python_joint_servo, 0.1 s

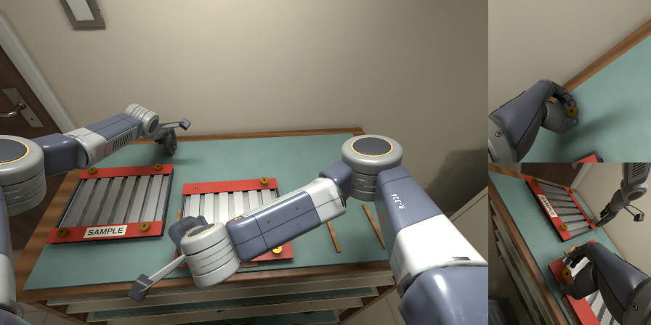R joints 3 77 -101 111 37 -80 85, 345 100 924, 0 0 -100, 87 50 0, 38, tips 15 20 124, 24 74 125, 6 74 125, -10 40 66, -21 39 59. L joints 18 85 -115 38 89 -37 29, 738 200 888, -1 0 -100, -100 0 1, 17, tips 14 -28 124, 24 -60 126, 7 -60 125, -10 -40 61, -20 -39 54. Torso joints 594. Base. Camera 115 -5 1456, 69 -6 -72, -8 -100 0
right.servo_j([0.052, 1.352, -1.757, 1.942, 0.649, -1.395, 1.488])
right.gripper.move(0.038)
right.move_thumb(0.015, 0.020, 0.124)
right.move_index(0.024, 0.074, 0.125)
right.move_middle(0.006, 0.074, 0.125)
right.move_ring(-0.010, 0.040, 0.066)
right.move_little(-0.021, 0.039, 0.059)
left.servo_j([0.315, 1.490, -1.999, 0.661, 1.554, -0.654, 0.507])
left.gripper.move(0.017)
left.move_thumb(0.014, -0.028, 0.124)
left.move_index(0.024, -0.060, 0.126)
left.move_middle(0.007, -0.060, 0.125)
left.move_ring(-0.010, -0.040, 0.061)
left.move_little(-0.020, -0.039, 0.054)
torso.move(0.594)
base.move(0.000, 0.000, 0.000)

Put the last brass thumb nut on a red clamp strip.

right.servo_j([0.063, 1.381, -1.711, 1.967, 0.697, -1.419, 1.459])
right.move_ring(-0.010, 0.040, 0.065)
left.gripper.move(0.002)
left.move_thumb(0.016, -0.040, 0.121)
left.move_index(0.022, -0.052, 0.123)
left.move_middle(0.006, -0.057, 0.123)
left.move_ring(-0.010, -0.040, 0.058)
left.move_little(-0.020, -0.040, 0.052)
